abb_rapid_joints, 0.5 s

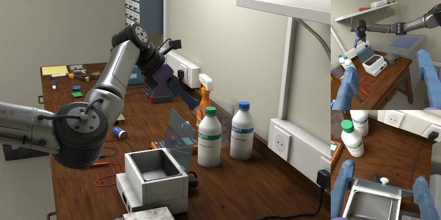R joints 60 53 -38 82 -147 89 52, 631 -544 1087, 49 -45 -75, -67 -74 1, 100. L joints 40 33 -16 125 -70 67 -24, 376 73 1238, -3 -99 -11, -100 3 1, 100. Torso joints 277. Camera -282 -960 1418, 83 43 -34, 46 -89 0
T_ROB_R: MoveAbsJ [60.4,53.2,-38.5,82.4,-147.2,88.9,51.7], vmax, fine, tool0;
T_ROB_R: g_MoveTo 100.0;
T_ROB_L: MoveAbsJ [40.4,32.7,-15.6,125.2,-70.4,66.7,-23.5], vmax, fine, tool0;
T_ROB_L: g_MoveTo 100.0;
Set_torso [277.5];

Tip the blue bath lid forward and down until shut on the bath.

T_ROB_R: MoveAbsJ [60.8,52.6,-38.8,81.0,-147.8,88.2,51.9], vmax, fine, tool0;
T_ROB_R: g_MoveTo 60.0;
